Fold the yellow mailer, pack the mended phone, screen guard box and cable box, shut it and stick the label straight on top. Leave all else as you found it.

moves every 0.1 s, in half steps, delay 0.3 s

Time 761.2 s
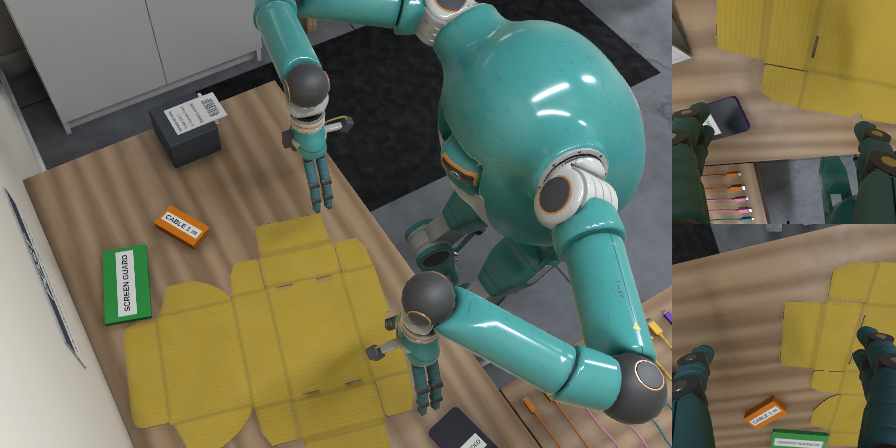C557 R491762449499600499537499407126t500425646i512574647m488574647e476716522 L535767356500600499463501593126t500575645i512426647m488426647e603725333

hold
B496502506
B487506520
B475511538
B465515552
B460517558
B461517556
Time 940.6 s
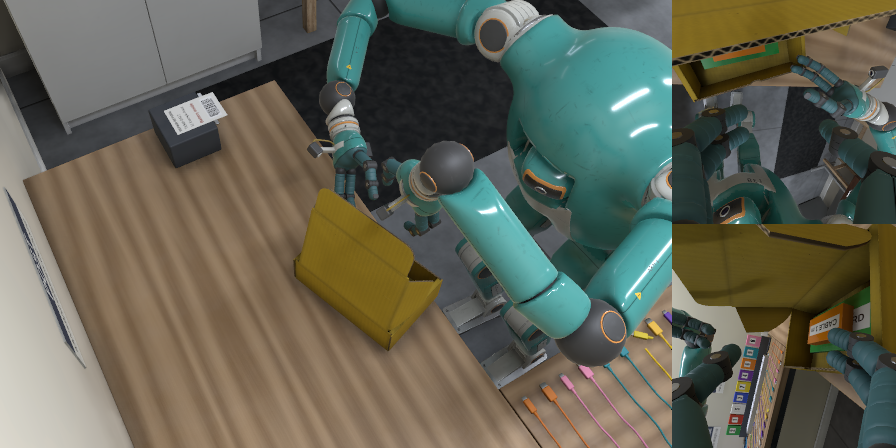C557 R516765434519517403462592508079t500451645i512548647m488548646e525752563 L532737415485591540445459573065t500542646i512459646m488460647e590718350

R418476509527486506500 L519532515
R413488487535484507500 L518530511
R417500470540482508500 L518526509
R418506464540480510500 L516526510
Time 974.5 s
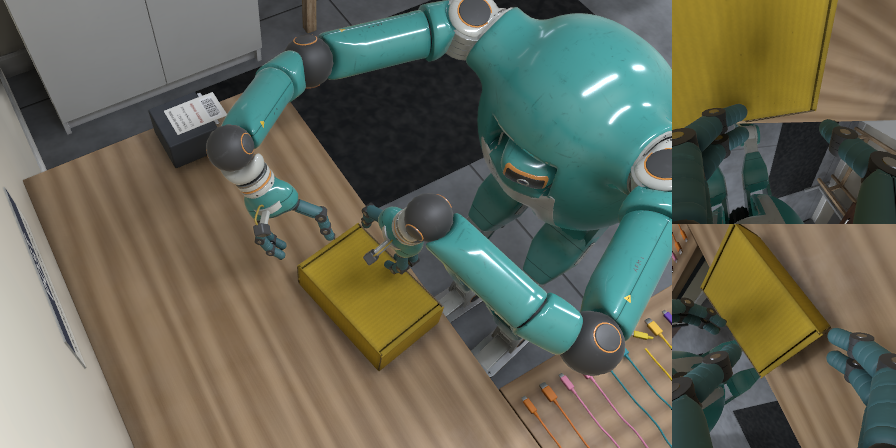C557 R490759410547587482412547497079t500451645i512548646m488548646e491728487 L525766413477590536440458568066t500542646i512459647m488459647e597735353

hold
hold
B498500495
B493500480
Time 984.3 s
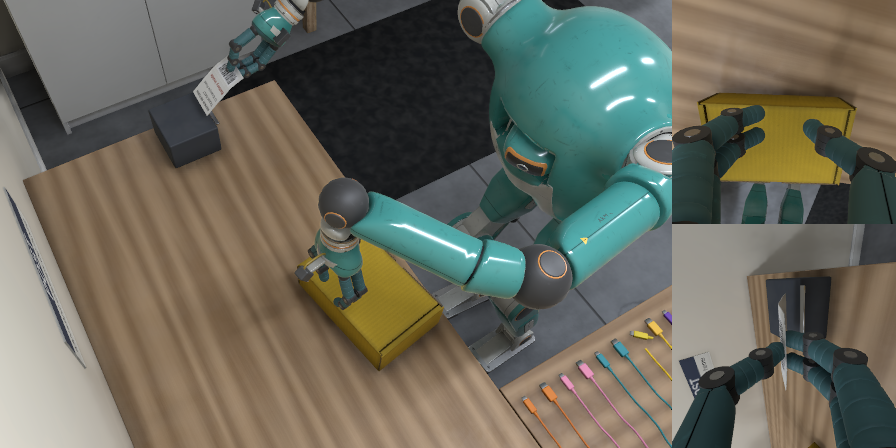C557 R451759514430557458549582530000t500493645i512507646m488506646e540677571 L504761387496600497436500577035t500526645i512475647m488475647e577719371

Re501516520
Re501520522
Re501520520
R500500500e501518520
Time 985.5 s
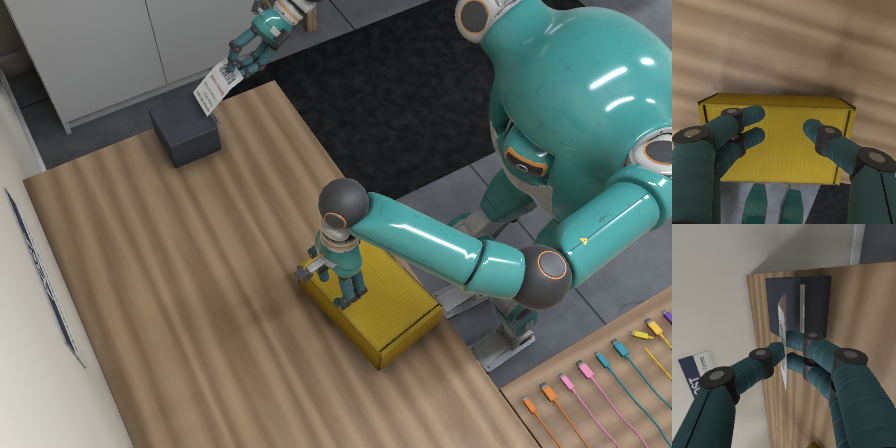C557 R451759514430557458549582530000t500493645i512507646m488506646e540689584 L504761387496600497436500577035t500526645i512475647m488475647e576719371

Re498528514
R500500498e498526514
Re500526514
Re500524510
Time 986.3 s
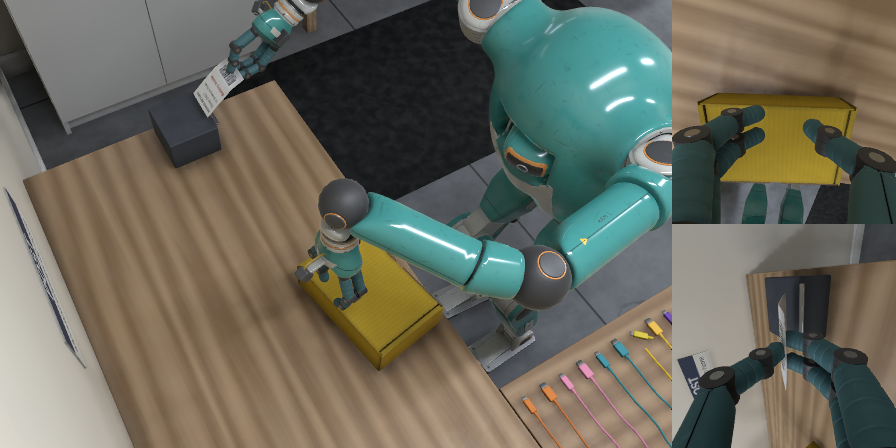C557 R451759514430557458549582530000t500493645i512507646m488506646e540701591 L504761387496600497436500577035t500526645i512475647m488475647e576719371

R507498479
R513498455500498500500
R520498430500496498500
R523500412
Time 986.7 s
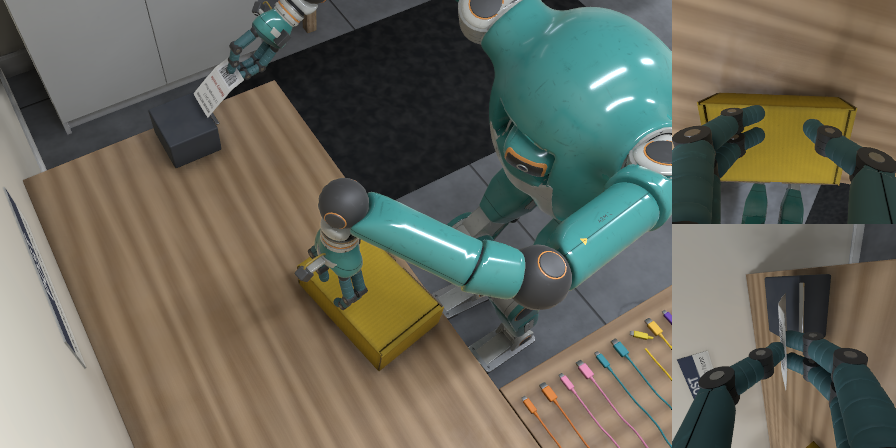C557 R452759513430557458549582530000t500493645i512507646m488506646e540702591 L504761387496600497436500577035t500526645i512475647m488475647e576719371

R528500403500496500500
R529498400
R533498400500496500500
R538498403500496500500e436526439
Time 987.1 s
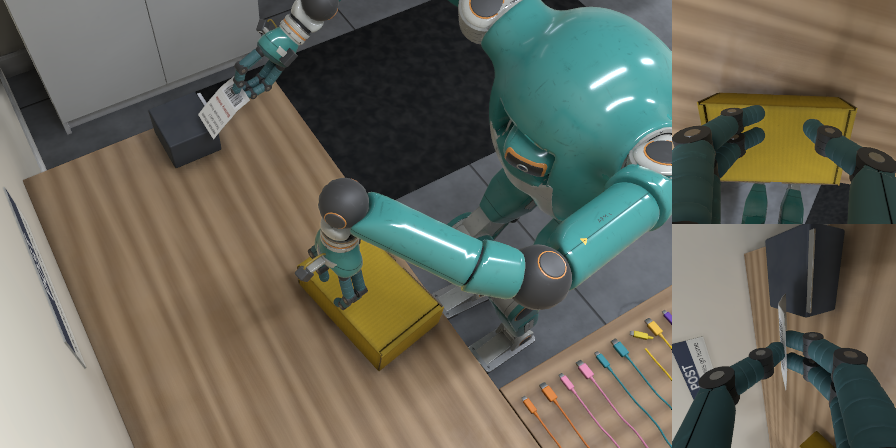C557 R456759500431558456549582531000t500493645i512507646m488506646e532705588 L504761387496600497436500577035t500526645i512475647m488475647e576719371

R544498406500496500500
R549498410500496502500
R556502415500496500500
R560500416500496500500
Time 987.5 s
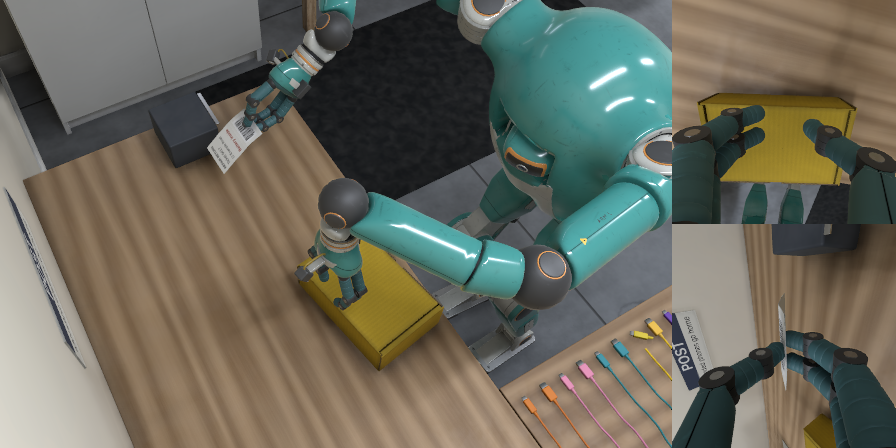C557 R464758475432558454548582532000t500493645i512507646m488506646e517712577 L504761387496600497436500577035t500526645i512475647m488475647e576719371

R562500418500496500500
R564500417500496500500i500492497m500495498
R566500419500496500500e468510400
R566502419500496500500
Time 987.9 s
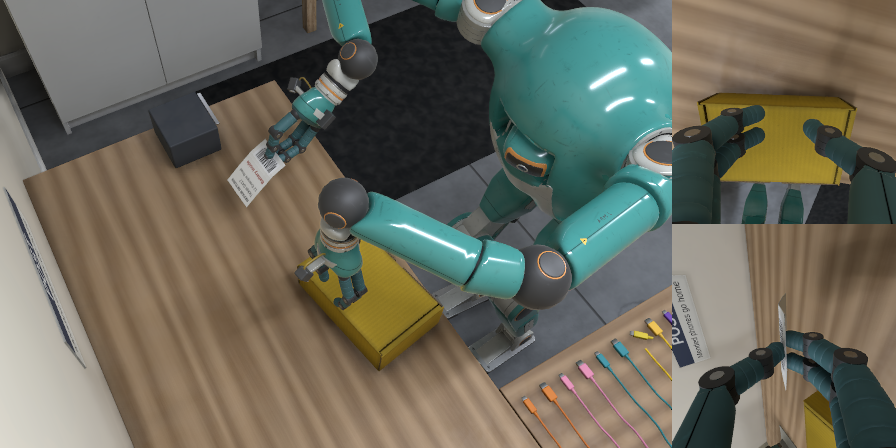C557 R475758458433558453547582533000t500493645i512507646m488506646e505718560 L504761387496600497436500577035t500526645i512475647m488475647e576719371

R567504421500496500500
R567508423500496500500
R569508425500496500500
R571510424500496500500
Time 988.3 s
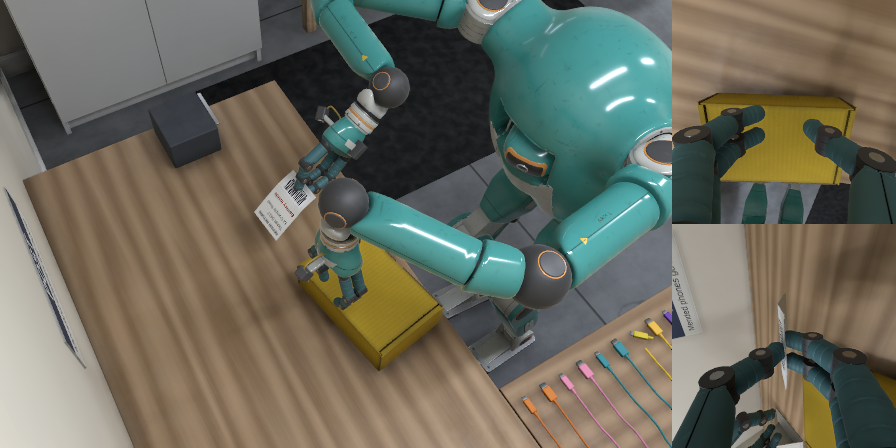C557 R489758440435557451546582535000t500493645i512506646m488507646e498721538 L504761387496600497436500577035t500526645i512475647m488475647e576719372

R571508424500496502500
R570510427500496500500
R568510429500496500500
R565510433500496500500
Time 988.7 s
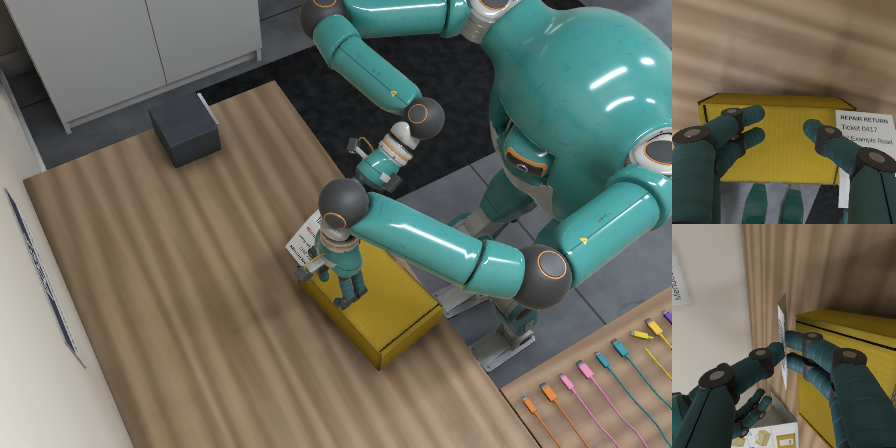C557 R506760421436558449545582536000t500493645i512506646m488507646e498725513 L504761387496600497436500577035t500526645i512475647m488475647e576719372

R554506445
R537504462498498500500
R519504481
hold
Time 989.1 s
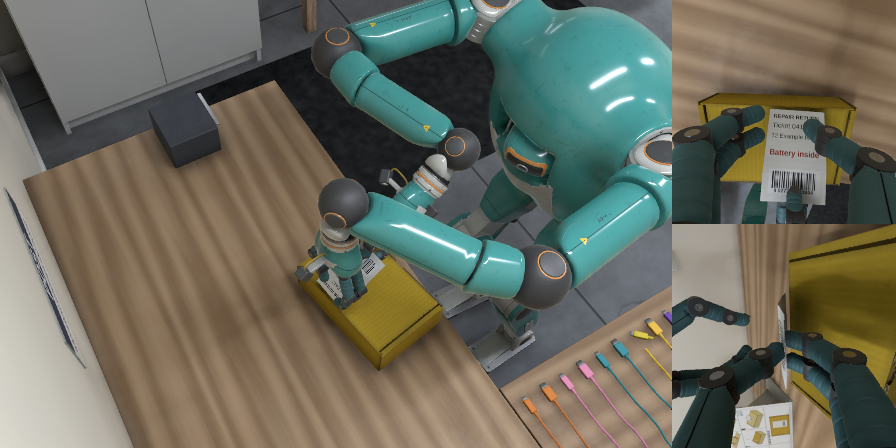C557 R521762405438558447544582538000t500493645i512506646m488507646e504727492 L504761387496600497436500577035t500526645i512475647m488475647e576719372

hold
hold
R499510506500496500500 L501514494500498500500
R500522514500494500500 L502526490
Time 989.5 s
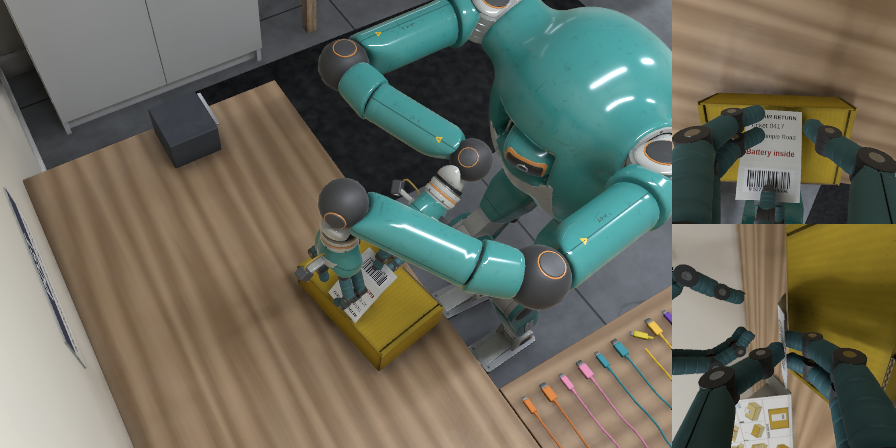C557 R524763402438557446544582537000t500493645i512506646m488507646e507728485 L504761387496600497436500577035t500526645i512475647m488475647e576719372

R504526516500494500500 L502530490500498500500
R510524515 L501526492500498500500
R512524512 L501516494
R512526512
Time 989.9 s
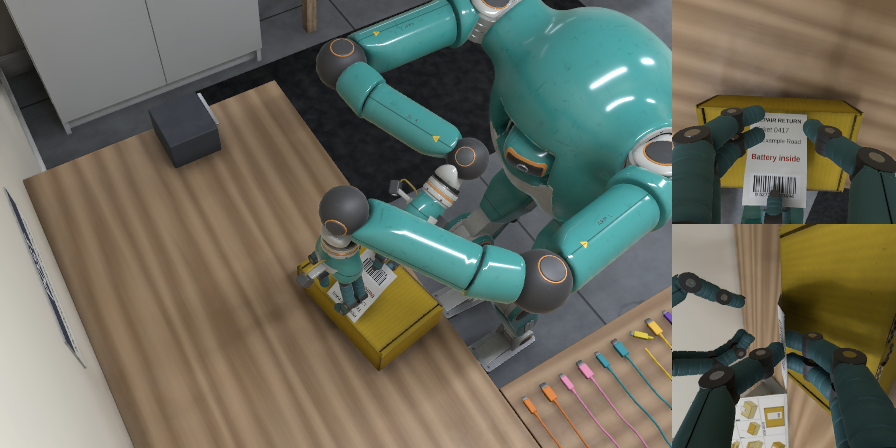C557 R524766404439557445542582538000t500493645i512506646m488507646e506729487 L505765386496600497435500576035t500526645i512475647m488475647e577721371

R512526510 L500500500
R511524508
R507516505
hold
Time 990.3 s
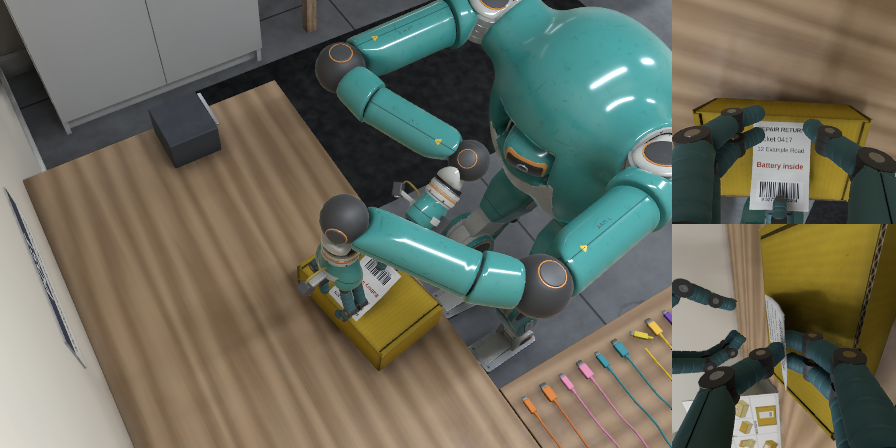C557 R527771406440557444542582539000t500493645i512506646m488507646e506733488 L505768385496600496435500576035t500526645i512475647m488475647e578722370

hold
hold
L512508510
L526516522
L535522529
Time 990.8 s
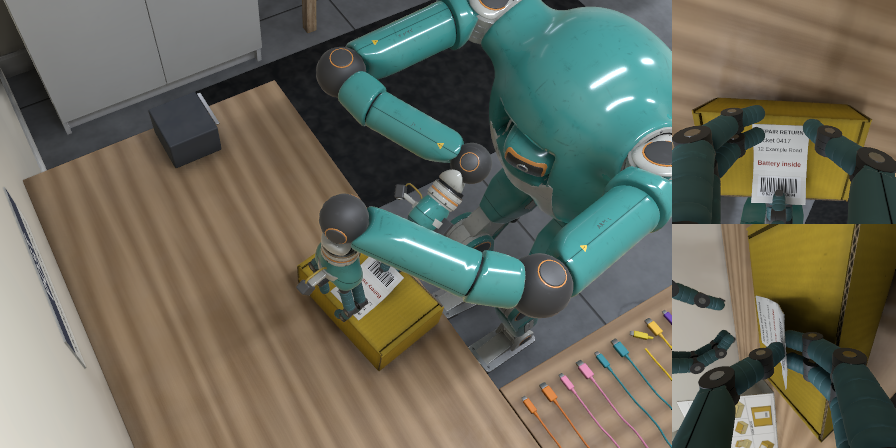C557 R528774407440557444542582539000t500493645i512506646m488507646e506735487 L505768385496600496435500576035t500526645i512475647m488475647e578722370

L537526531
L528530522
L514530512
L505526505
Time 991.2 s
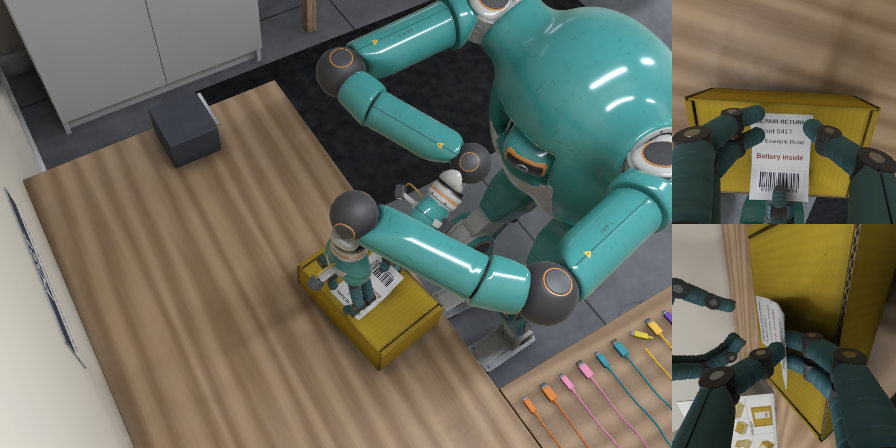C557 R528774407440557444542582539000t500493645i512506646m488507646e506735488 L508770388496600496435500576035t500526645i512475647m488475647e580724367

L500522502
L500520502
L500522500
L500520500
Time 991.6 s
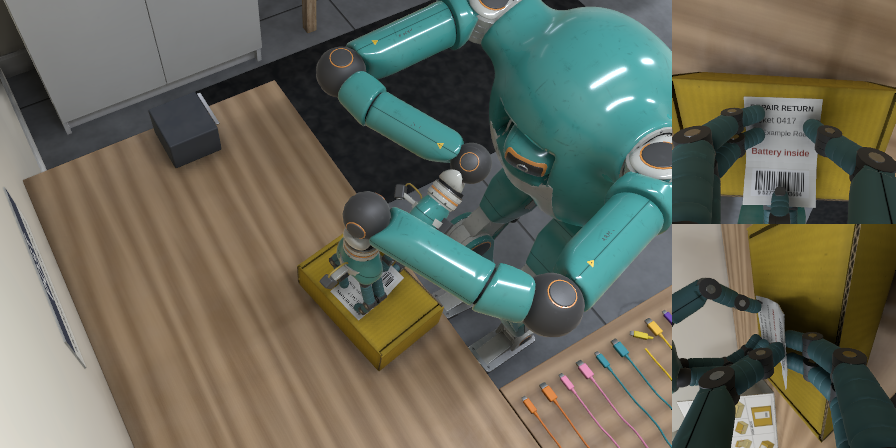C557 R528774407440557444542582539000t500493645i512506646m488507646e506735488 L513777392496600496435500576035t500526645i512475647m488475647e582728365

hold
Lt500501501
hold
Rt500507496i500494497m500496498
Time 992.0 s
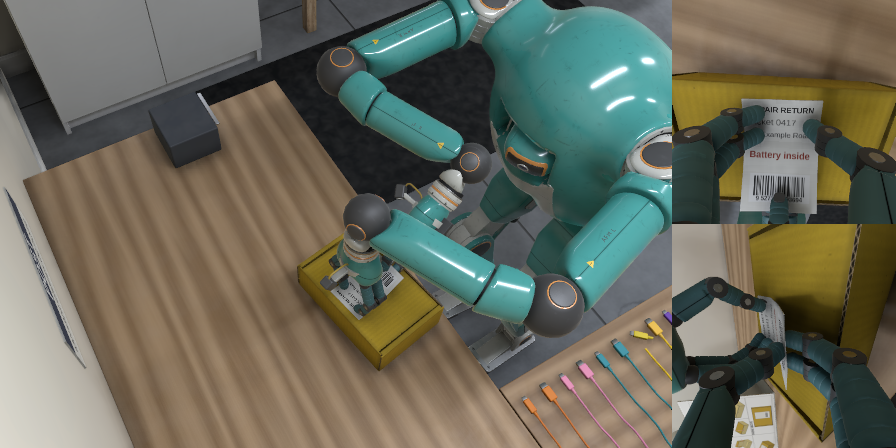C557 R528774407440557444542582539000t500493645i512506646m488507646e506735488 L513778392496600496435500576035t500526645i512475647m488474646e582729365

Rt500502499i500498499m500499499
Rt500499500i500501500m500501500
Rt500498500i500502500m500502500 Lt500502501m500501501
Rt500497500i500503500m500504500
Rt500496500i500504500m500505500
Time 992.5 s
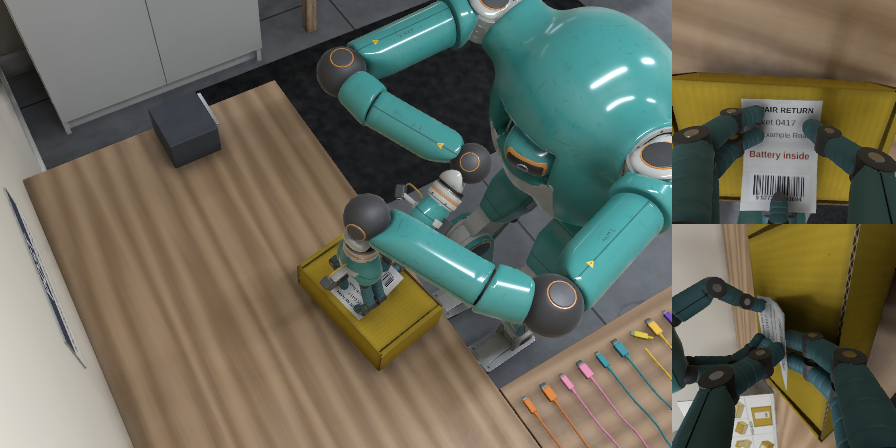C557 R528774407440557444542582539000t500493645i512506646m488507646e506735488 L513778393496600496435500576035t500526645i512474647m488474646e582729365

Rt500493500i500507500m500508500
Ri500507499m500508500 Lm500501502
Ri500506499m500507500 Lt500503502
hold
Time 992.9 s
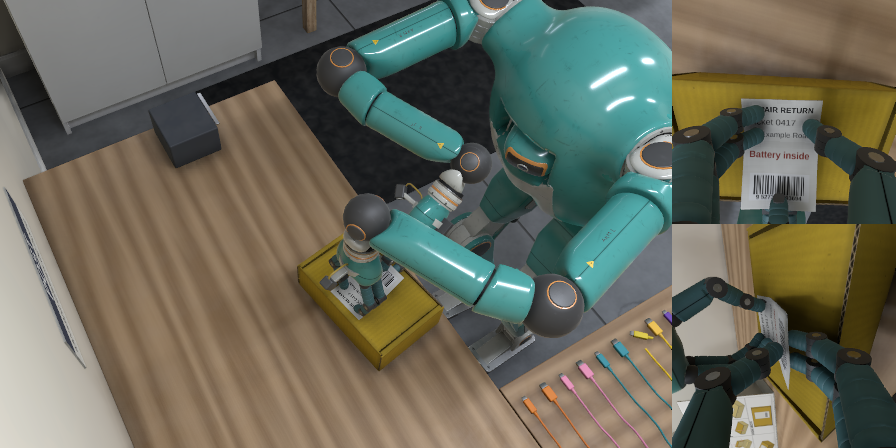C557 R528774407440557444542582539002t500491645i512509647m488510646e506735488 L513778393496600496435500576035t500526645i512474647m488474646e582729365

Ri500502500
Lt500503501
Ri500501501m500502500
Ri500500501
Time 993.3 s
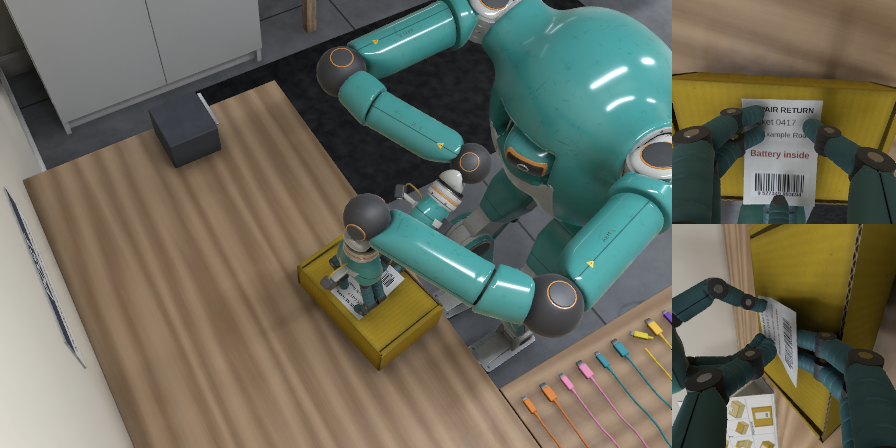C557 R528774407440557444542582538015t500484645i512517646m488517647e506735488 L513778393496600496435500576034t500526646i512474647m488475647e582728365

Rm500501500
Lm500500501
R503502504i500499500 Lt500503501
R507502509i500498500m500501501
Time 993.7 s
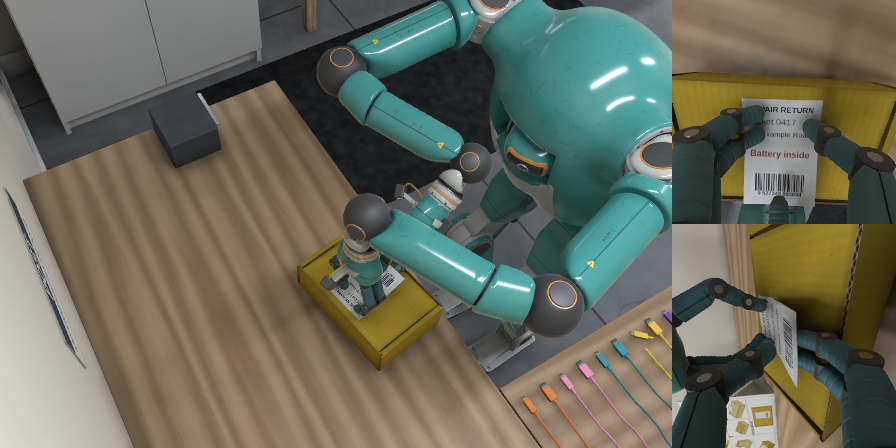C557 R528774407440557444542582539016t500484645i512517646m488517646e506735488 L513778393496600497435500576035t500526646i512474647m488475647e582728365

R512504510
R512504510
R514502514 Lt500504500
R519498517m500499500
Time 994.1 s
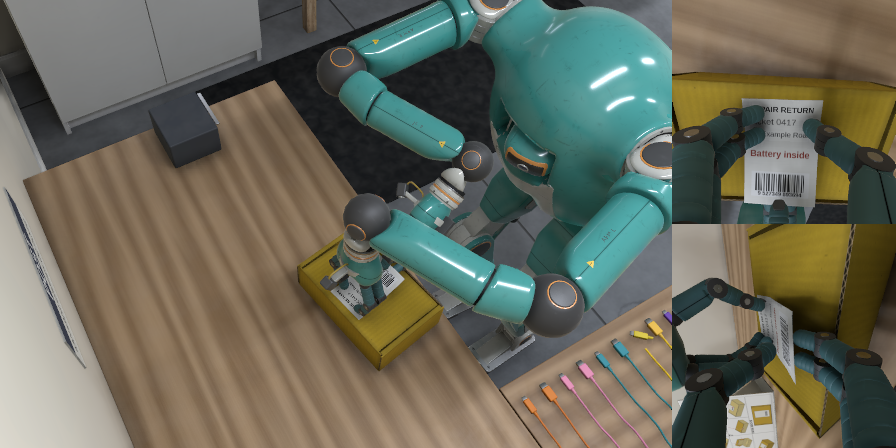C557 R529774408440557444542582539015t500484645i512516647m488516646e506735487 L513778392496600497435500576035t500526646i512474647m488475647e582728365

R526498522m500498500 Lm500499500
R531502528e508496487
R527510532502502498500e506488487
R522518535504502497500e504484489
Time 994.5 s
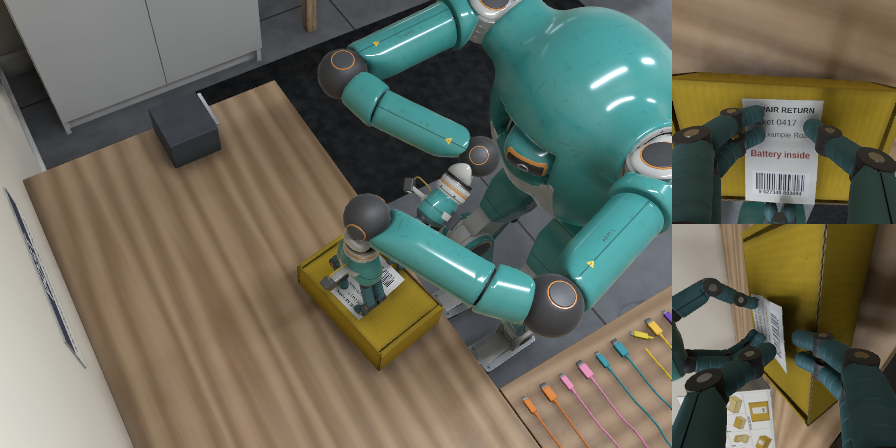C557 R533774412440557444542582539015t500484645i512515647m488517647e507736487 L514778392496600496435500576035t500527645i512474647m488475647e582729365

R509532535507502495500e500484498 Lt500502501i500501500
R499540531507504493500e497488505 Lt500497500i500503499m500502500
R494540527507504493500e494502511 Lt500494499i500506499m500505499
R495532521505504493500e492510513 Lt500492498i500507498m500506499
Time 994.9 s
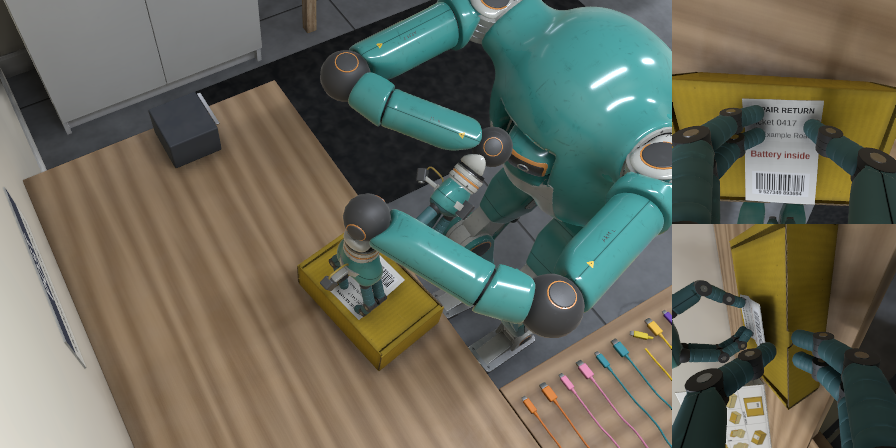C557 R540776419440558445543581539014t500484645i512515647m488515647e508734484 L514778392496600496435500576035t500527645i512474646m488475646e582729365

R498520512503502495500 Li500505499
Lt500496499i500501500m500503500
Lt500499501i500498501m500500501
Lt500500501i500497501m500499501
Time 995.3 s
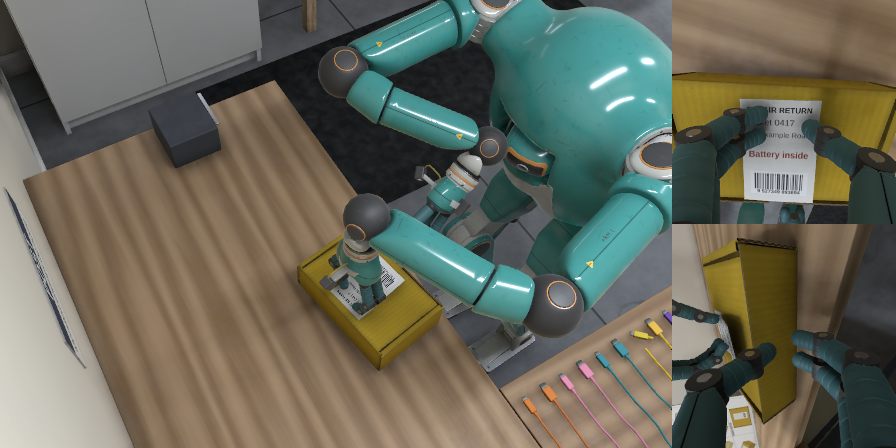C557 R539783424442563449547578542014t500484645i512515647m488515647e507733486 L513778393496600497435500576031t500525644i512477646m488476645e582729365

Lt500501501i500497501m500498501
Lt500502501i500497501
R498502498 Li500496501
Lt500503501m500497501
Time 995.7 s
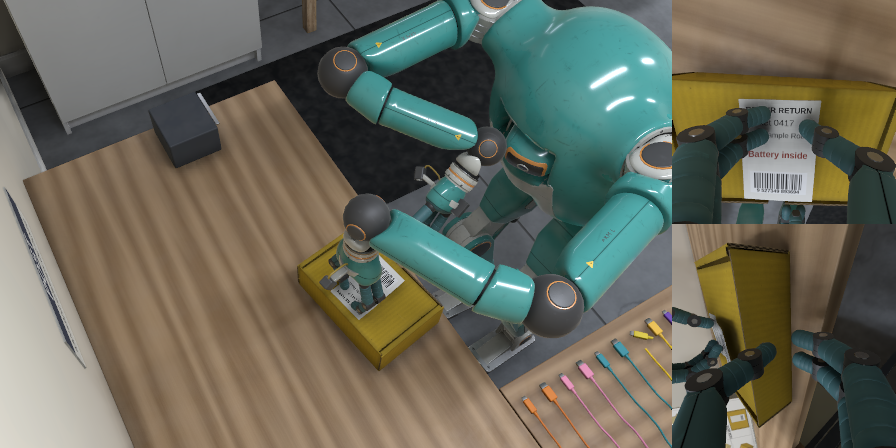C557 R539785425442564450549577542014t500484645i512515647m488515647e507734486 L513778393495600497435499576026t500522644i512480645m488478645e582729365

R498502498
hold
hold
R495502497
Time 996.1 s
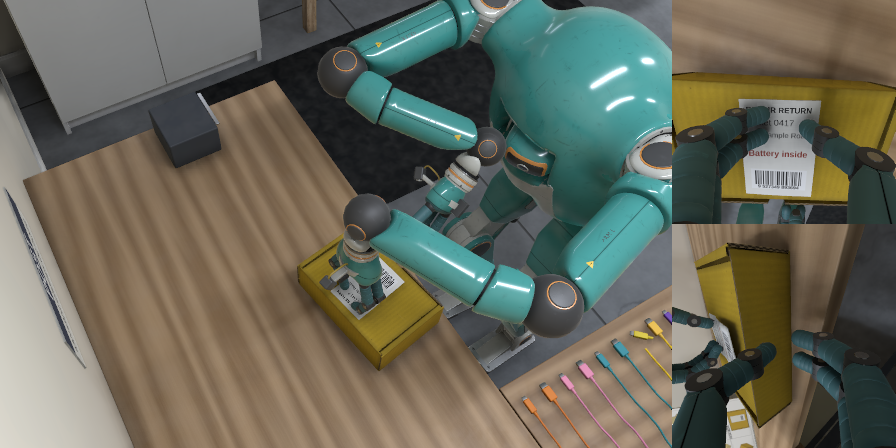C557 R539785425442564450548577542014t500484645i512515647m488515647e507734486 L513778393495600497435499576026t500522644i512479645m488478645e582729365

R488514490 L502512498
R479526481 L504508497i500496501
R474524478 L513508506
R477514481 L523508515
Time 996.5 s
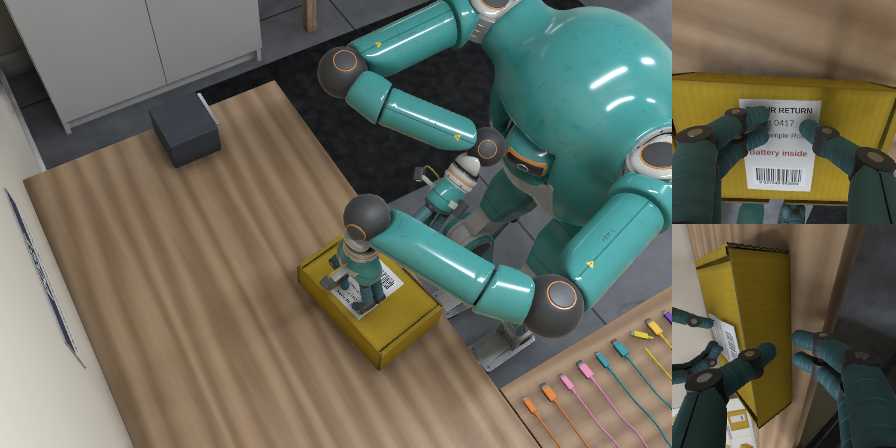C557 R539785425442564450548577542014t500484645i512515647m488515647e507734486 L513778393495600497435499576027t500523644i512479645m488479645e582729365

R486508490 L527510520t500502501
R493506495t500498501 L528510522
R495504497t500496502 L526510522m500498501
L526510522
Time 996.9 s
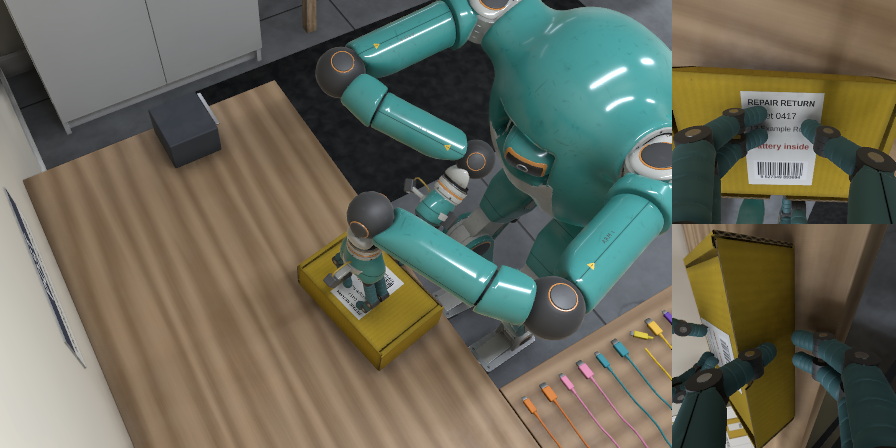C557 R534789421442564450548577542012t500486644i512515647m488515647e506735488 L515778394496600496435500576030t500524644i512477646m488477645e583729364

Rt500494503 L528510522
R495504497t500493503 L528510522
L527510520
Rt500492503 L525510520
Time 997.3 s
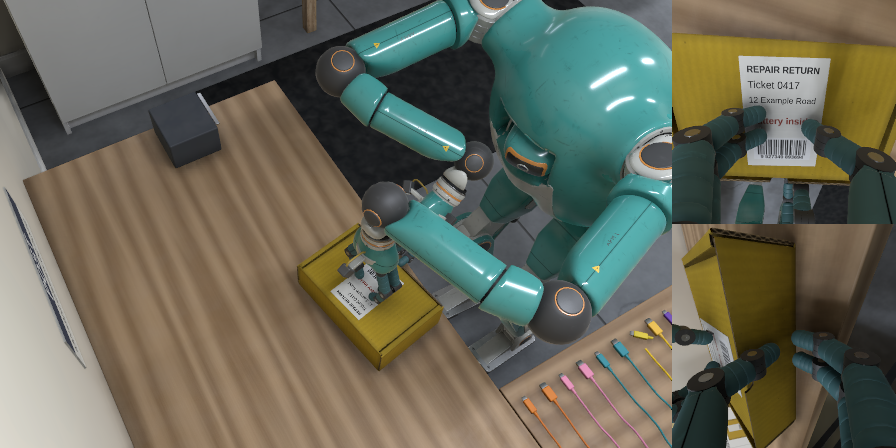C557 R534790421442564450548577542010t500488644i512515647m488515647e506735488 L521778399495600496435500576031t500525645i512476646m488477645e585729362

Rt500491504 L525510520
L525510520
Rt500490504 L516510512
hold
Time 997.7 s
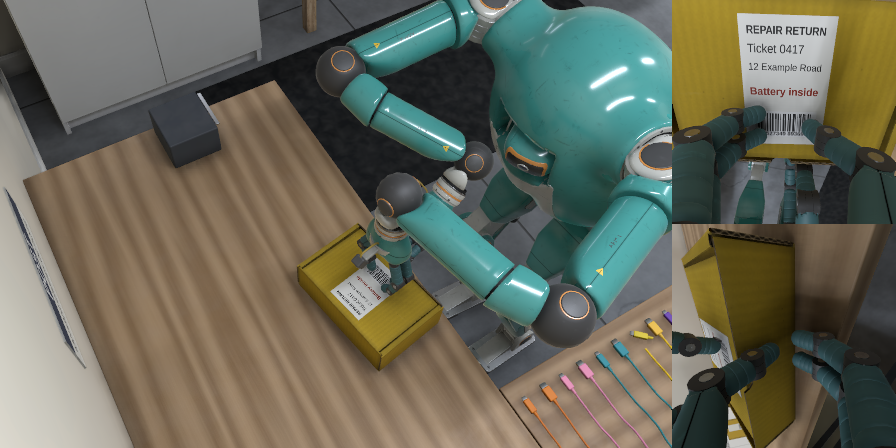C557 R534790421442564449548577542011t500487644i512515647m488515647e506736488 L527779404495600496435500576032t500525645i512476646m488477645e587730361

hold
Rt500491502
Rt500491502
R496498499t500488502i500503500m500503500 L502506500
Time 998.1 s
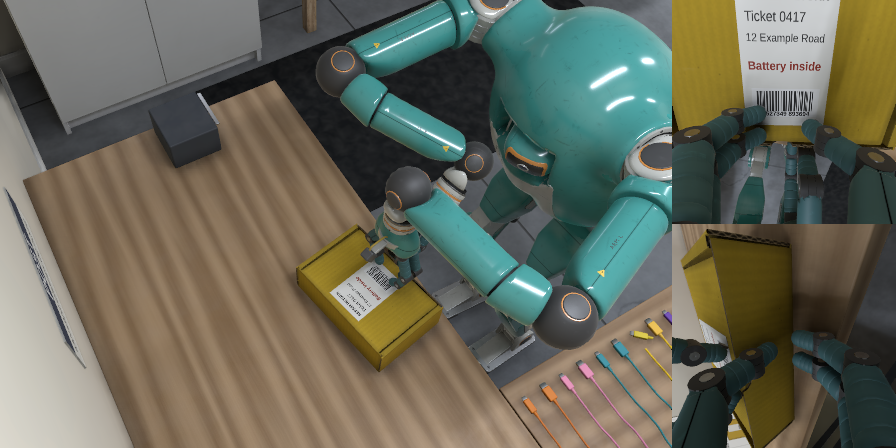C557 R534790421442564450548577542013t500485646i512515647m488515647e506736488 L530779407495600496435500576032t500525645i512476646m488476646e587730361

R507486507t500478501i500511500m500511500 L502492500t500505501i500495501m500494501
R515470518504500497500t500467499i500519500m500519500 L500474498t500513501i500487501m500487501
R510446529514500486500t500467496i500520500m500520500 L498458490t500517500i500483500m500483500
R497424535524500474500t500475496 L501454482t500514500i500486500m500486500
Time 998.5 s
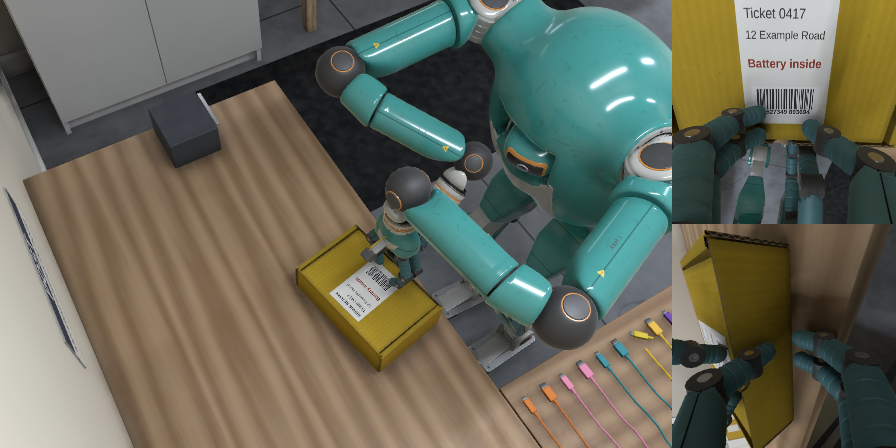C557 R534790421442564450549577542018t500481646i512516647m488516647e506736488 L530779407496600496435500576033t500525645i512476646m488476646e587730361

R489416534529500467500t500498499 L500450462
R486418530529500465500t500511502 L499446443i500496500
R490434524524500472500t500515502 L500444435e532454483
R493454519519500481500 L501446439t500501500e532452485
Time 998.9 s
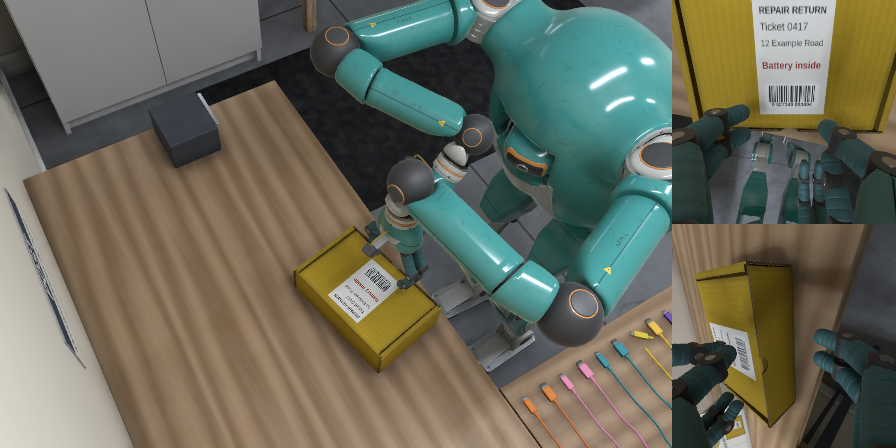C557 R535777428452577458558564551074t500445643i512536647m488536647e503727493 L530770403496600496435500576065t500542646i512460647m488460647e588726360

R496478511510500488500 L501456451e523468490
R498494502 L501472465e515484494
L499484482
hold
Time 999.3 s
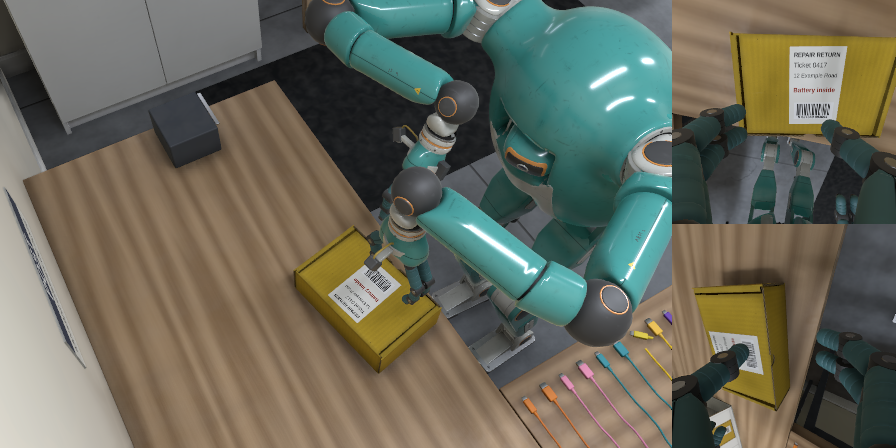C557 R534765433467590471567544559062t500459646i512538647m488538647e501716502 L530759392496600497435500576069t500544646i512457647m488458647e594717357

hold
hold
hold
hold
R500502502
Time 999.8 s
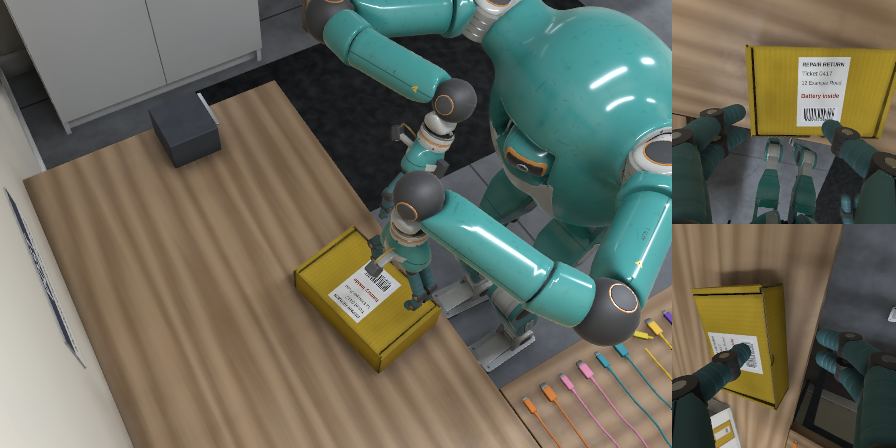C557 R533764433469591472568542560060t500460646i512538647m488538647e501716503 L530755387496600497435500576069t500544646i512457647m488458647e596715356

hold
hold
hold
hold
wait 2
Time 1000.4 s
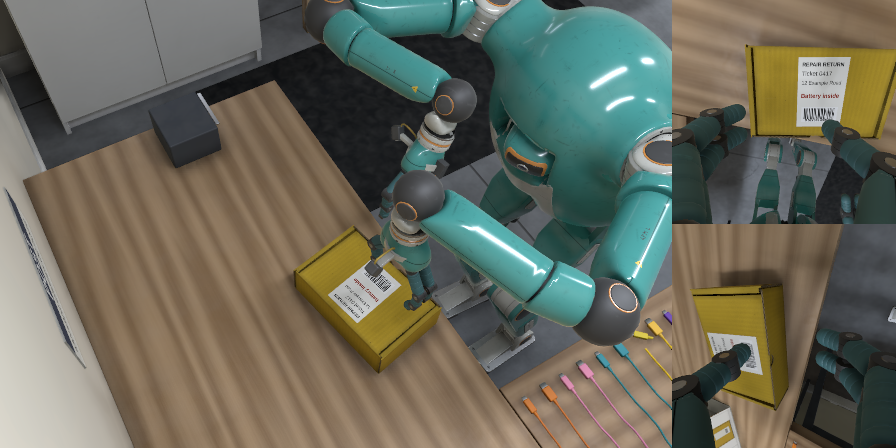C557 R534764433469591472568542560060t500460646i512538647m488538647e501716503 L530755387496600496435500576069t500544646i512457647m488458647e596715356

hold
hold
hold
hold
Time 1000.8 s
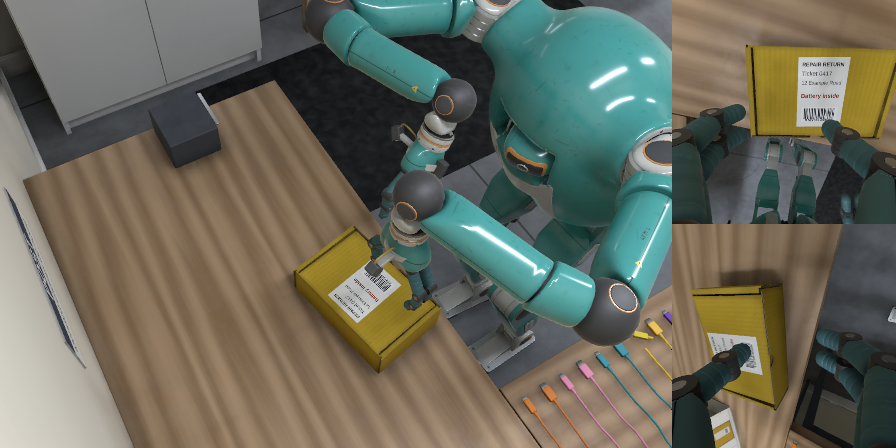C557 R534764433469591472568542560060t500460646i512538647m488538647e501716503 L530755387496600497435500576069t500544646i512457647m488458647e596715356

done
